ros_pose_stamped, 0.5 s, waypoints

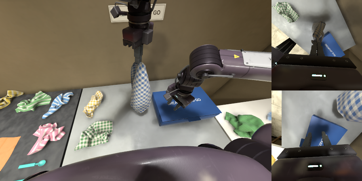R 340 -244 228, 0 0 -100, 90 45 0, 35. L 458 -70 448, 0 0 -100, 71 -70 0, 2. Base. Head -8 52. Camera 129 -14 668, 61 -8 -79, -14 -99 0
right_pose: {position: {x: 0.3402, y: -0.2439, z: 0.2285}, orientation: {x: -0.527, y: -0.850, z: 0.000, w: 0.001}}
right_gripper: {position: 0.0355}
left_pose: {position: {x: 0.4580, y: -0.0702, z: 0.4482}, orientation: {x: 0.922, y: 0.386, z: -0.002, w: 0.002}}
left_gripper: {position: 0.0020}
base: {forward: 0.0000, left: 0.0000, turn_left: 0.000}
head: {pan: -0.139, tilt: 0.906}

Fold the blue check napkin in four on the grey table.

right_pose: {position: {x: 0.3538, y: -0.2262, z: 0.2124}, orientation: {x: -0.497, y: -0.868, z: -0.001, w: 0.000}}
left_pose: {position: {x: 0.4277, y: -0.0395, z: 0.3940}, orientation: {x: 0.922, y: 0.388, z: -0.002, w: 0.002}}
left_gripper: {position: 0.0038}
base: {forward: -0.0001, left: 0.0000, turn_left: 0.000}
